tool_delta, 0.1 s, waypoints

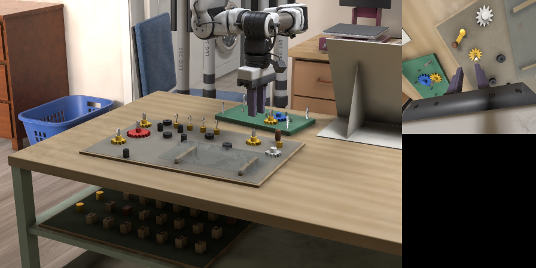R 142 509 1681, 0 100 1, -64 1 -77, 28. Base. Camera 604, 0 32 95, 100 1 0

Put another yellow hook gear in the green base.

R507520520499501501500 B500500500
